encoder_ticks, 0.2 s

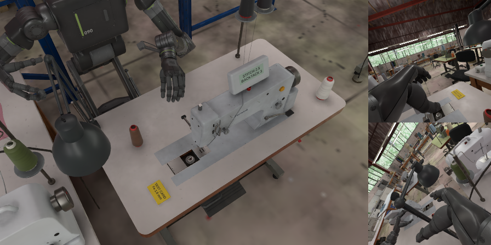R joints -1 63 47 132 99 -69 94, 369 -286 402, 28 93 -22, 89 -34 -31, 96, tips 15 -12 123, 21 106 124, 4 106 125, -13 107 122, -28 104 102. L joints 36 22 -27 122 19 -62 41, 538 60 243, 48 -46 -74, -81 7 -58, 69, tips 15 -5 125, 21 -88 126, 4 -89 125, -12 -90 122, -27 -91 108. Torso joints 250. Camera 1186 -259 1051, -51 30 -80, 55 84 -3
2038,2760,2586,3554,3175,1261,3118,96,15,-12,123,21,106,124,4,106,125,-13,107,122,-28,104,102,2454,2303,1739,3441,2260,1341,2518,69,15,-5,125,21,-88,126,4,-89,125,-12,-90,122,-27,-91,108,250

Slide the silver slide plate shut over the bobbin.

2038,2760,2586,3555,3175,1262,3118,96,15,-12,123,21,106,124,4,106,125,-13,107,122,-28,104,102,2549,2261,1657,3327,2259,1314,2452,69,15,-5,125,21,-89,125,4,-90,125,-12,-89,122,-27,-91,108,250
